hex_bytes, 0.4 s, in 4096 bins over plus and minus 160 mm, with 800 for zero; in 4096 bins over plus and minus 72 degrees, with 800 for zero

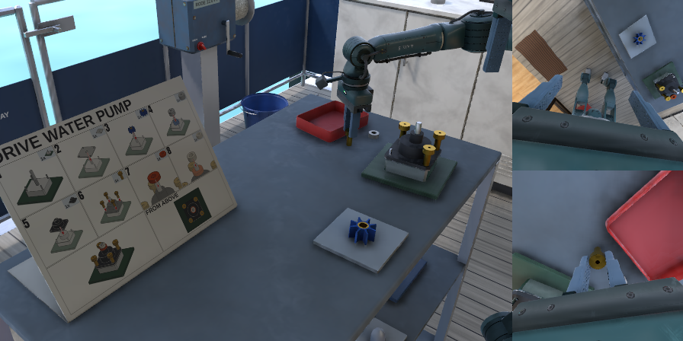R 248 602 1171, 2 100 1, -24 0 97, 26. L 334 242 614, 0 100 0, -9 0 100, 110. Base. Camera 1510, 0 53 85, 100 -1 0

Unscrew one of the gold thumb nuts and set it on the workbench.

8027FD81A800800800DB1800800800800800800000800800800
